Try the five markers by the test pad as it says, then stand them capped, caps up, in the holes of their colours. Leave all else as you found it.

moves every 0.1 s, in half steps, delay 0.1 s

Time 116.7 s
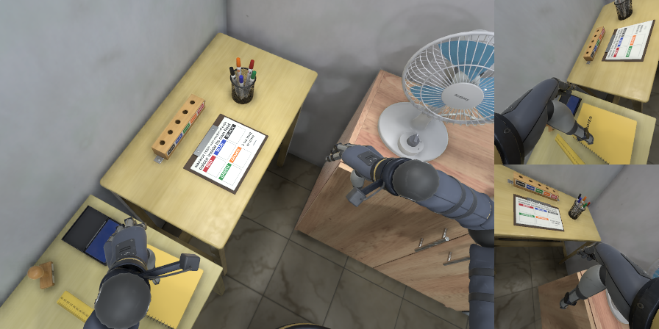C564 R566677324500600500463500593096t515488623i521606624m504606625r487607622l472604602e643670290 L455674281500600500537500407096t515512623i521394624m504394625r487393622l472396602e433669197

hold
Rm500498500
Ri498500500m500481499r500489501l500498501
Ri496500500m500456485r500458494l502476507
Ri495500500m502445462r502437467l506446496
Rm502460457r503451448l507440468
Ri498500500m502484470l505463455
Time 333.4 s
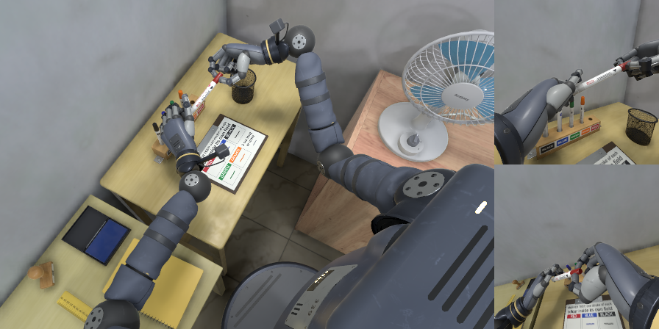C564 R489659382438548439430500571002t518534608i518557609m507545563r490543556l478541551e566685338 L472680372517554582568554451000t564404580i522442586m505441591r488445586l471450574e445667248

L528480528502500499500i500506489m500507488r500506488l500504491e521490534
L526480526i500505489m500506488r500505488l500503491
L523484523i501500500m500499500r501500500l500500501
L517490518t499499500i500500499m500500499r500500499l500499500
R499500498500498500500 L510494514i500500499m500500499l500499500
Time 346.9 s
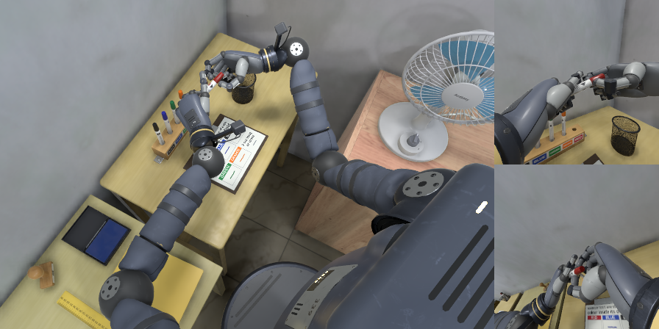C564 R487659380437522426424503565008t518530606i518563608m506543574r490540566l479539560e562687334 L481674383520555581564556447000t563406583i523457555m505453563r488456555l471455553e451662259

Rt500501500i500495500
Rt500502500i500497500
Rt499500500i500499500
Rt500503498i501496498m500500499r500500499l500500499
Rt501507496i502492495m500500497r500500497l500500497
Rt501509495i502490494l501500497
R502498501t501508496m500500497r500500497 L497500497
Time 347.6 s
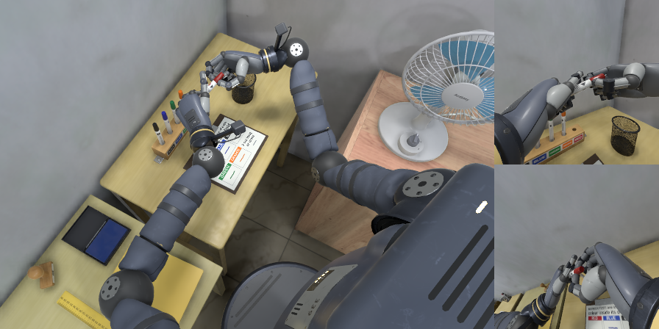C564 R487659380437521426424503565003t518533606i519559608m507543572r490540564l479539558e562687334 L481674383520554582564556447000t563406583i523457555m505453563r488456555l471455553e451662259

R505498503t501509496i502489495m500500497r500500497l501501498 L495502495
R508496506m500500497l500500498 L492504494e490494494
R511494510m500500497r500500497l500500498 L489506490
R512492513m500500497r500500497l500500498 L485508490
R514490515500500500500t500511494i501488493m500500497l500501498 L482510488499500498500
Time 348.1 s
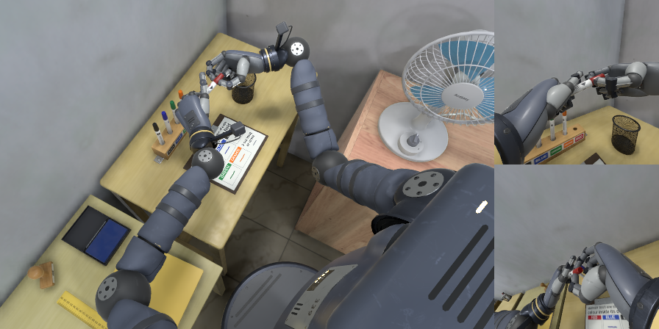C564 R488659380437521425424503565003t518533607i520558610m507544567r491540560l479540555e562687335 L481674382519555581564556447000t562405583i523457555m505453563r488456555l471455553e450661259

R514490515 L486506487
R508494508m500501497r499501498l500501498 L492504492
R505496505 L495504495
R505498503 L497502497
Rt502510496m500501499r500502499l500501499
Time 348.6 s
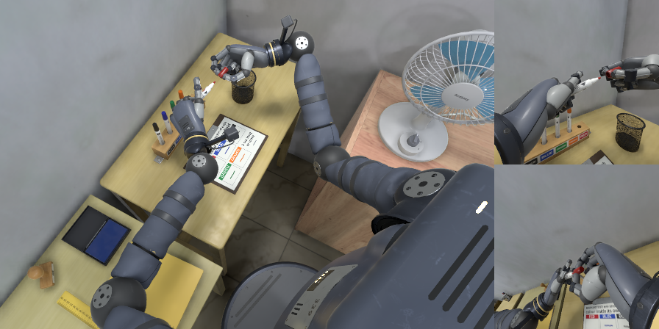C564 R491657383437521425424503565002t517534606i518557609m507545563r490541557l478541552e564685337 L477676379520555581564555447000t562405583i523457555m505453563r488456555l471455553e448663256

L499500498
hold
hold
L499506496497500505500
L497512490495502512500
L495522481491504519500
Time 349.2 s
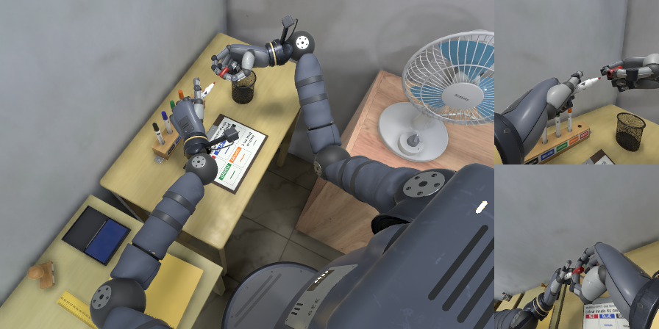C564 R491657383437521425424503565002t517534606i518557609m507545562r490542556l478542551e564685337 L477677379519556581564556447000t562405583i523457555m505453563r488456555l471455553e447663255

L493530475486506526500
L492536471484506531500e477476492
L490538472482506534500e477472492
L492538471482508534500e480476493
L492540469482508534500e482478494
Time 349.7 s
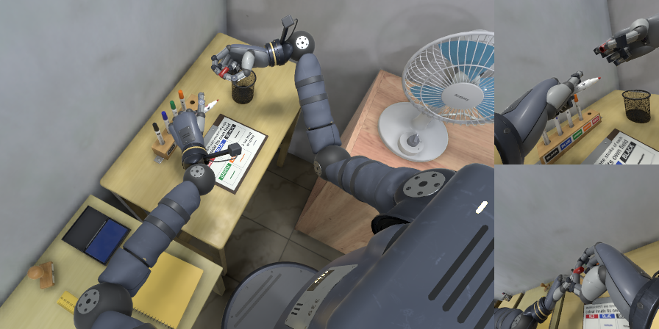C564 R491657383437521425424503565002t517534606i518557609m507545562r490542556l478542551e564685337 L475686372507569572546562437000t562405583i523457555m505453563r488456555l471455553e442658253

L492540469482506534500e484478496
L492540471482506534500e489480499
Rt503510496i502488493 L494540470482508534500e492482500
L492540471484508533500e492482502
L492542471484506533500
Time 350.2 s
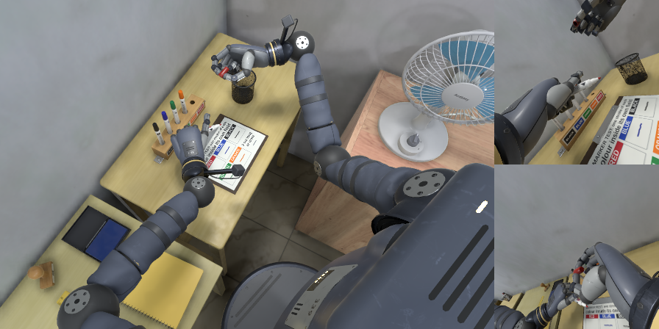C564 R491657383437521425424503565002t517534606i518557609m507545562r490542556l478542551e564685337 L472697364488579560522561424000t562405583i523457555m505453563r488456555l471455553e439653251

L494542469482506534500
L494540470482508534500
L492540471482506532500
L495538474485506529500e503488512
L496530478488504524500
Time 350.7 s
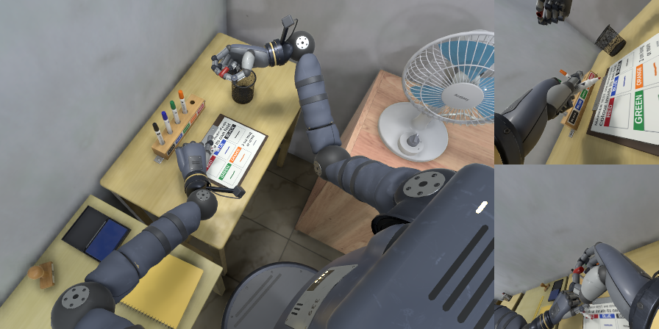C564 R491657383437521425424503565002t518534606i518557609m507545562r490542556l478542551e564685337 L469708355467581549499552414000t562405583i523457555m505453563r488456555l471455553e438650252

L496518486491502515500
L498510492495502505500
L499502498499500502500
hold
hold
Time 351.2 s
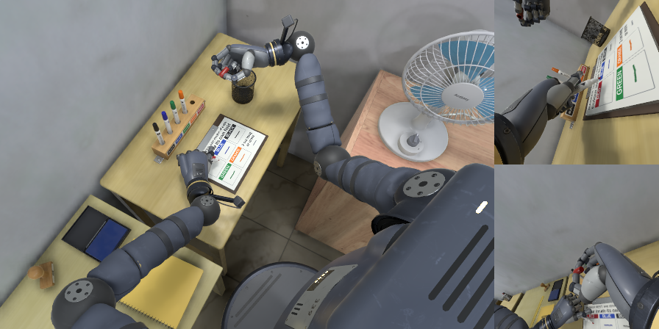C564 R491657383437521425424503565002t518534606i518557609m507545562r490542556l478542551e564685337 L468713352458579545491545411000t562405583i523457555m505453563r488456555l471455553e438649254

L500500500
hold
L499504498
L499508498
L499514498
L499516496
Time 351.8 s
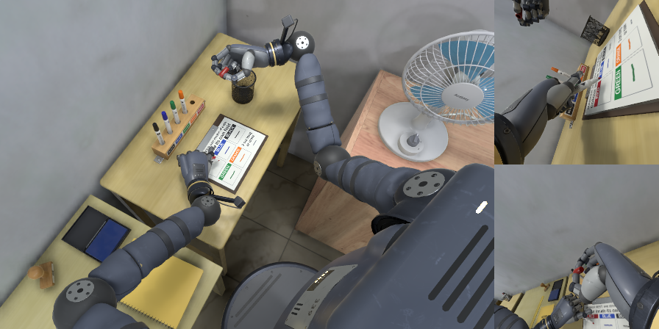C564 R491657383437521425424503565002t518534606i518557609m507545562r490542556l478542551e564685337 L468714352457579545491545411000t562405583i523457555m505453563r488456555l471455553e439650254

L496514493
L495512489
L491506484
L488504478
L486504477e485492483
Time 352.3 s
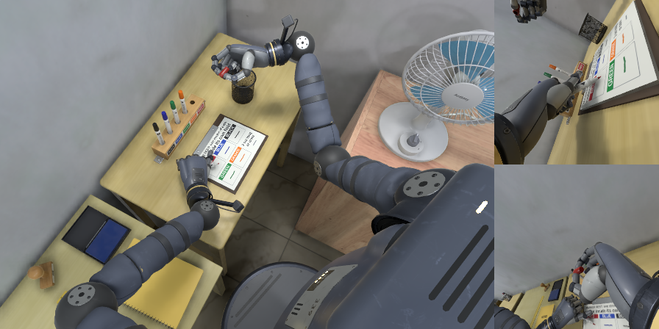C564 R491657383437521425424503565002t518534606i518557609m507545562r490542556l478542551e564685337 L467717349458579545491545411000t562405583i523456555m505453563r488456555l471455553e438652252

L488502476
L488500478
L489496480
L490482486500500500500
L497466495501500498500
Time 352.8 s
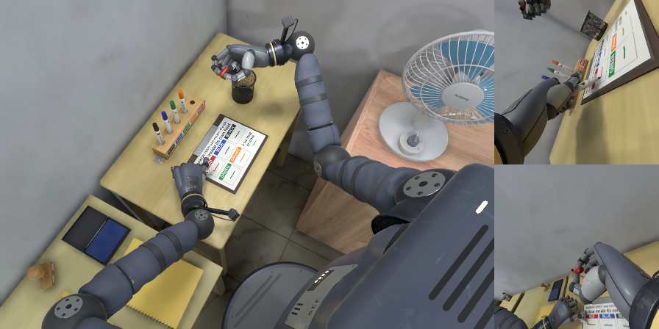C564 R491657383437521425424503565002t518534606i518557609m507545562r490542556l478542551e564685337 L464716344458579545491545411000t562405583i523457555m505453563r488456555l471455553e435650247

L502454508506498490500e489476497
L507452519510496483500
L510454530512494474500
L512458536515492469500
Rt503510496i502488492 L513460540518492468500
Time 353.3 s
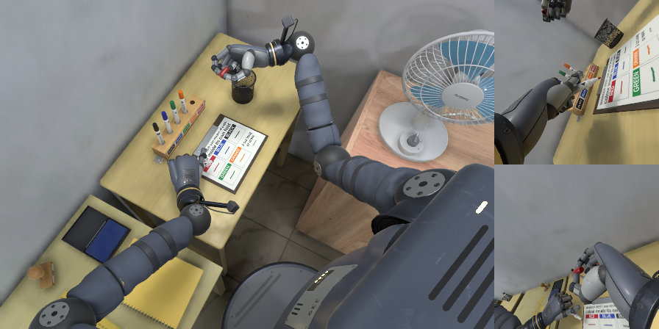C564 R491657383437521425424503565002t518534606i518557609m507545562r490542556l478542551e564685337 L465706347466581549500551414000t562405583i523457555m505453563r488456555l471455553e432647246

L515462540520492468500e510516506
L515460540518492466500
L514460538518492466500
L514462538518492466500
L514462538518492468500
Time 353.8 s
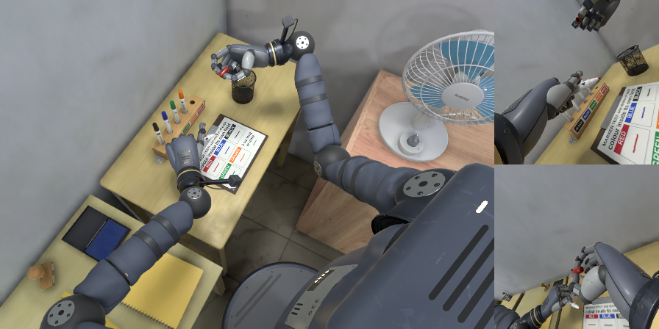C564 R491657383437521425424503565002t518534606i521557608m507545562r490542556l478542551e564685337 L469695358487579560524561425000t562405583i523457555m505453563r488456555l471455553e435651247

L515460540518492468500e519518516
L515460540518492468500e521518517
L515462540518492466500e523520517
L514464538518492466500e527524518
L516464537518492468500e528522521
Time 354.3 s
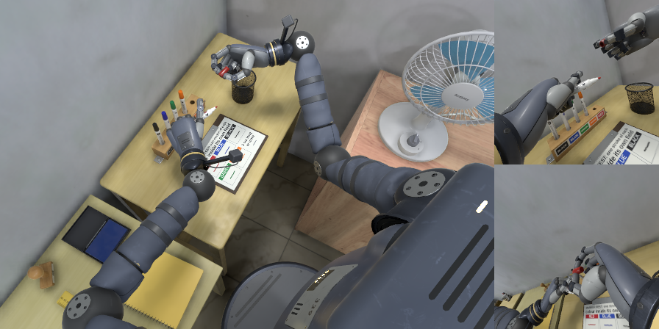C564 R491657383437521425424503565002t518534606i521557608m507545562r490542556l478542551e564685337 L474684369505569572548562438000t562405583i523457555m505453563r488456555l471455553e440657251

Rt504510497i500487492 L516466535517492471500
L515472531513494478500
L515478525509496487500
Ri502489493 L510488514
L503496505501498498500
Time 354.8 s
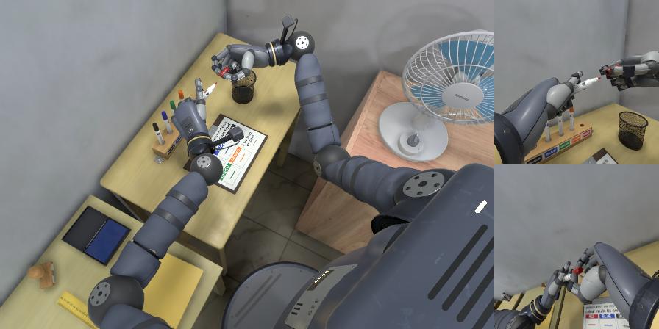C564 R491657383437521425424503565003t521533607i518556608m507545562r490542556l478542551e564685337 L479676379515557581565556448000t562405583i523457555m505453563r488456555l471455553e448661257

L502498501
L502500499500500500500
Rt500511495
hold
L500498500
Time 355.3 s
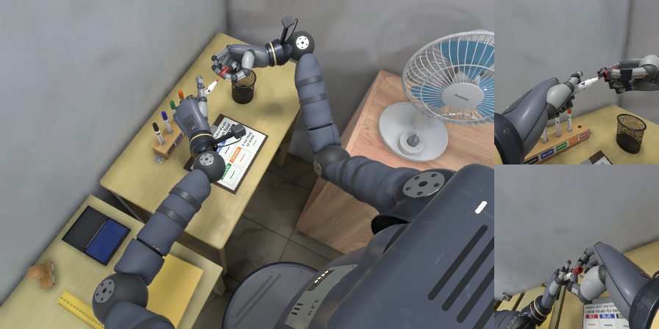C564 R491657383437521425424503565003t521533607i518556608m507545562r490542556l478542551e564685337 L479675379515556581566556449000t562405583i523457555m505453563r488456555l471455553e449661257

L503496503
L506492509498502501500
L509492512
L511492511499502502500
L510492508
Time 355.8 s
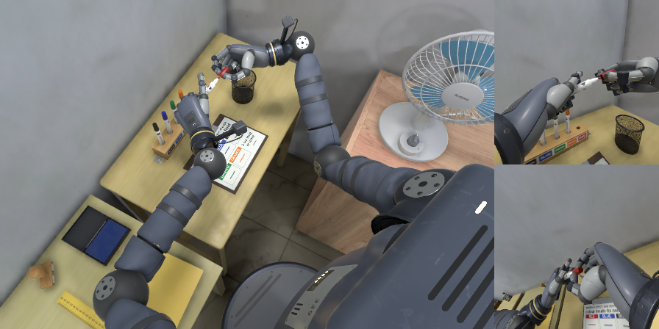C564 R491657383437521425424503565003t521533607i518556608m507545562r490542556l478542551e564685337 L480674381516557581565555448000t562405583i523457555m505453563r488456555l471455553e449660259

L508494506
L506496509
L509494510e505490511
Rt499511495 L508494508
L508496506
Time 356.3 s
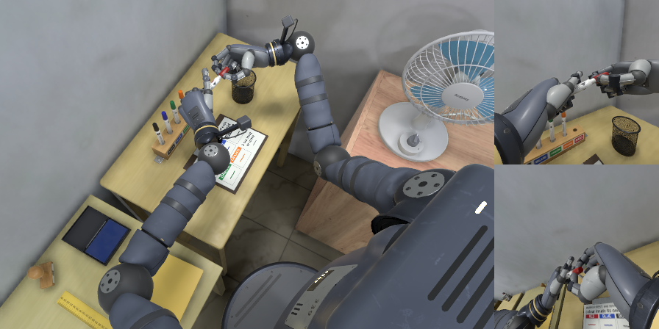C564 R491657383437521425424503565003t521533607i519556608m507545562r490542556l478542551e564685337 L483672383516557581564556448000t562405583i523457555m505453563r488456555l471455553e451659262

hold
L502498501
hold
hold
Rt500508497i502491495
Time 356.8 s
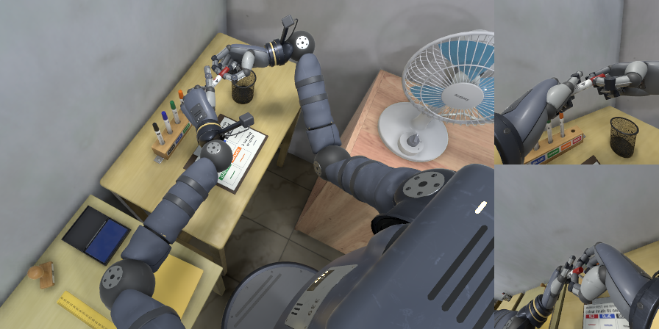C564 R491657383437521425424503565003t519533607i519557608m507545562r490542556l478542551e564685337 L484672384516557581564556448000t562405583i523457555m505453563r488456555l471455553e452658263

Rt500503499i501497498
Rt500499500i500501500
R500500500t500498500i499502500
R508498506t500497500i499503500
R514494513500502500500t500496500i499504499
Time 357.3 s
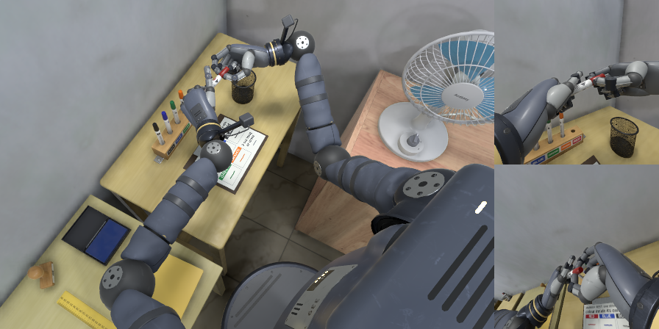C564 R491657383437521425424503565005t519532607i519559609m507545562r490542556l478542551e564685337 L484672384516557581564556448000t562405583i523457555m505453563r488456555l471455553e452658263

R517488508506508498500t499494500i499508499m500499505r500500503l501498502
R512482499513516494500t498497500m500498507r500499504l500499503
R508480490517520493500t498500499m500498507r500500505l501498505 L500498500
R502480485517520493500i500501500m500500506r500500504l500499503 L502498501
R496492485511514495500m500500505r500500503 L506496507
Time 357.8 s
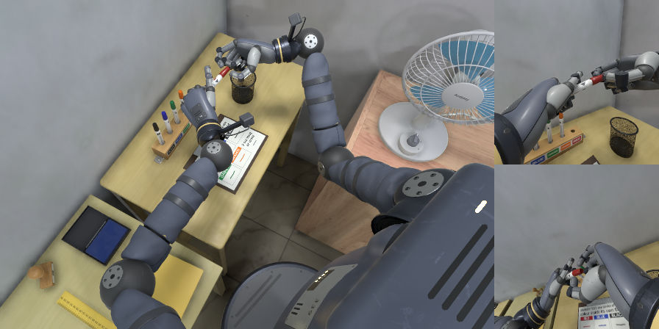C564 R494654384431529434431500572014t518526607i517567608m507543569r490542560l478540554e567686337 L484672384516557581564556448000t562405583i523457555m505453563r488456555l471455553e452658263

R490502486l500500502 L511494510
R486510487r500500502 L514492513
R482512480m499500503 L521490515
R482514478m499500503l500500502 L523488515
R481516476m499500504r500499501 L522486513
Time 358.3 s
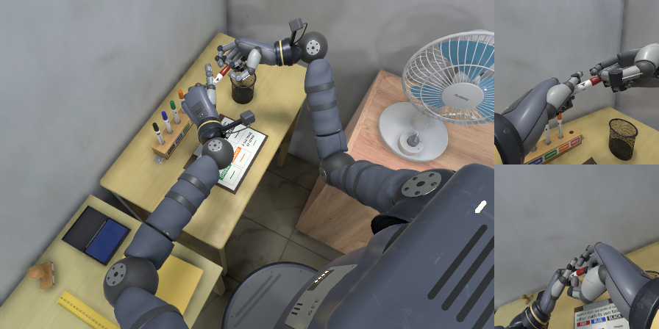C564 R493653383426534442437497578013t517528606i517567608m506544571r490542564l478540558e568688335 L484672386516556581565556448000t562405583i523457555m505453563r488456555l471455553e453659264

R481520476m500500505 L522488513
R482520478m500500505r500499501e487508483
R487516483m500500506r500499501l501499501 L516488506
R493508489 L511490501t498500502m500498496
R497504497494494502500m500500507 L503494495t497501503
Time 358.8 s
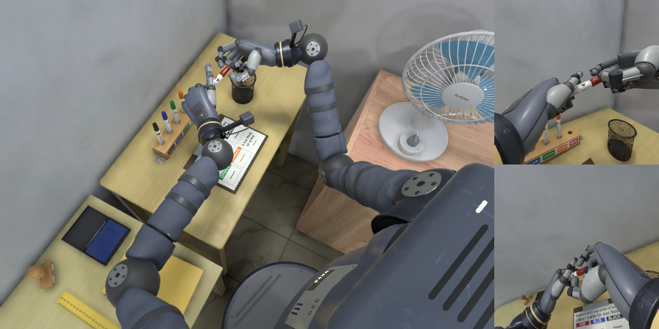C564 R493654383426534442437496578013t517528606i517567608m506544571r490540566l478539559e567689334 L485672386517555582565556449000t561405584i523457555m505453563r488456555l471455553e454660263

R502502506491494506500m500500507 L498496492e490486501
R498510509487496512500 L496498493t496500502
R492518508485496514500 L497500497t498501502
R487518499490496511500m500499501 Lt499501502
R488508495m500499499
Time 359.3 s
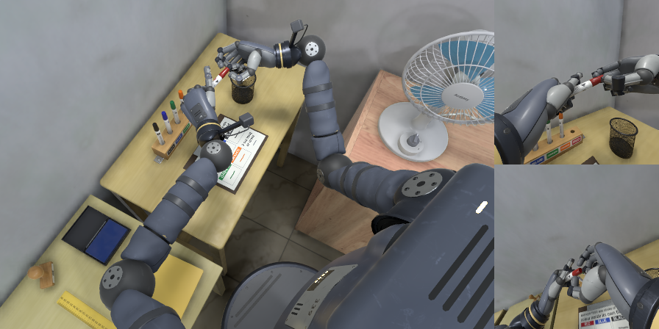C564 R493656385426525437435498576013t517528606i517567608m506544578r490540566l479539560e566689333 L484672384516557581564556448000t559406585i523457555m505454563r488456555l471455553e452658263

R495502495m500499498
R499500496
R499500498m500500498
hold
R500500500498500501500t500504500i500496500m500501498
Rt500505500i500495500
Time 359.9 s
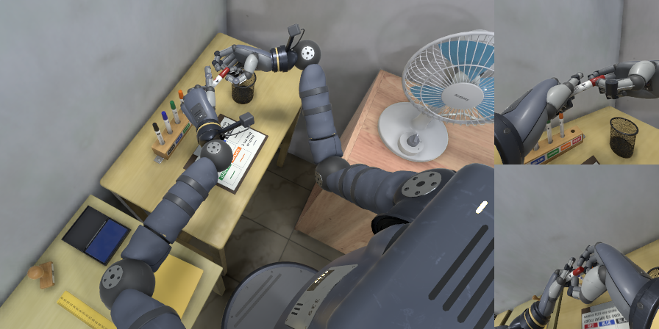C564 R491657384426522436434498575012t517528606i517567608m506543576r490540566l479539560e565689332 L484672384516557581564556448000t561406586i523457555m505454563r488456555l471455553e452658263

R502502499499502502500
Ri500495500
Ri500495500
Rt500501500i500495500
Rt500502500i500495500
